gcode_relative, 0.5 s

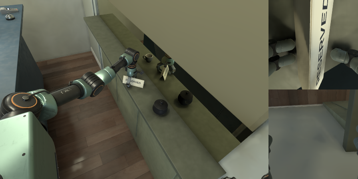R 657 -237 1200, 0 0 -100, 0 100 0, 126, tips 0 -75 146, 12 74 147, -12 74 147. L 600 561 1124, 1 2 -100, -71 -71 -2, 50, tips 0 34 131, 12 -33 132, -12 -33 132. Camera 258 -155 1865, 32 62 -71, 90 -43 3

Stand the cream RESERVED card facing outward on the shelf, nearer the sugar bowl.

T1 G91 G1 X-0.4 Y-0.4 Z0.1
T2 G91 G1 X-7.0 Y6.5 Z-11.8 A0.0 B0.0 C0.0 S50.5
T2 M100 (thumb) 0.0 0.6 -1.0
